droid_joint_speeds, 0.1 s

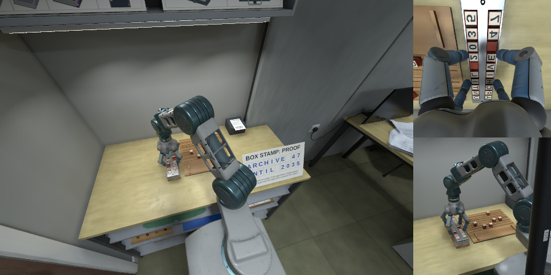R joints 2 -34 36 97 0 47 -14, 581 219 54, 1 0 -100, 69 72 1, 83, tips 0 -50 157, 52 0 157, 0 52 157, -51 0 157. Torso joints 578. Base. Camera 19 143 753, 68 -17 -71, -24 -97 0

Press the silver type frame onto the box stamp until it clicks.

[0.00, 0.00, 0.06, 0.01, 0.00, -0.07, 0.00, 0.58, 0.000, 0.000, 0.000, 0.000, 0.000, 0.000, 0.000, 0.000, 0.000, 0.000, 0.000, 0.000, 0.000, 0.000, 0.000, 0.00]
